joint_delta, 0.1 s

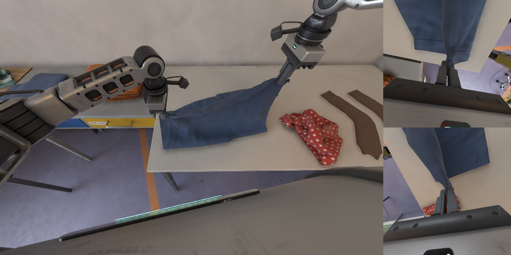R joints -38 121 24 98 113 -70 -59, 425 -394 1037, 0 0 -100, 98 -19 0, 5. L joints 67 17 -76 91 68 -97 -31, 435 27 932, 0 0 -100, -98 19 0, 5. Torso joints 470. Base. Head -12 57. Camera 108 -14 1329, 53 -11 -84, -20 -98 0

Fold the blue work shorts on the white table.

R444530523447517523476498 L502487498463495511478499 B500500500
